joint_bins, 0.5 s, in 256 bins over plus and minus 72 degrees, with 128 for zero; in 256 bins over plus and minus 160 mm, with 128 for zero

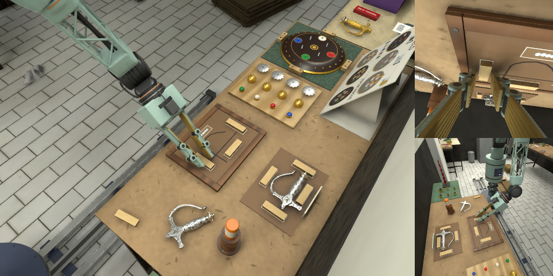R joints 15 61 94 97 -48 -33, 824 -480 823, -1 -77 -64, 100 -1 0, 32. Torso joints 143. Base. Camera 424 -815 1666, 45 35 -82, 62 -79 0

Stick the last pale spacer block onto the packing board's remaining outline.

128 119 138 125 129 130 55 128 128 128 128
